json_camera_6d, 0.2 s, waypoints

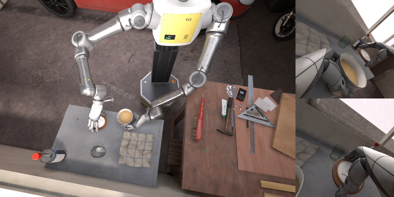R -312 161 927, -1 62 78, -35 73 -59, 104, tips 9 -10 132, 26 113 134, 6 116 135, -12 116 130. L -157 141 1000, -89 -27 38, 37 -90 23, 101, tips 9 10 133, 25 -109 136, 7 -106 136, -10 -107 132. Camera 1937, 2 -37 -93
{"right": {"position": [-0.312, 0.161, 0.927], "rotation": [0.936, 0.279, -0.212, -0.351, 0.731, -0.585], "gripper": 0.104, "thumb": [0.009, -0.010, 0.132], "index": [0.026, 0.113, 0.134], "middle": [0.006, 0.116, 0.135], "ring": [-0.012, 0.116, 0.130]}, "left": {"position": [-0.157, 0.141, 1.000], "rotation": [-0.281, -0.341, -0.897, 0.370, -0.901, 0.227], "gripper": 0.101, "thumb": [0.009, 0.010, 0.133], "index": [0.025, -0.109, 0.136], "middle": [0.007, -0.106, 0.136], "ring": [-0.010, -0.107, 0.132]}}

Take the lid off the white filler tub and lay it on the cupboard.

{"right": {"position": [-0.339, 0.181, 0.957], "rotation": [0.921, 0.300, -0.250, -0.385, 0.801, -0.458], "gripper": 0.093, "thumb": [0.005, 0.016, 0.134], "index": [0.023, 0.095, 0.139], "middle": [0.006, 0.100, 0.136], "ring": [-0.010, 0.105, 0.132]}, "left": {"position": [-0.157, 0.140, 0.999], "rotation": [-0.286, -0.338, -0.897, 0.370, -0.902, 0.222], "gripper": 0.086, "thumb": [0.002, -0.020, 0.136], "index": [0.025, -0.095, 0.139], "middle": [0.006, -0.095, 0.136], "ring": [-0.010, -0.102, 0.133]}}
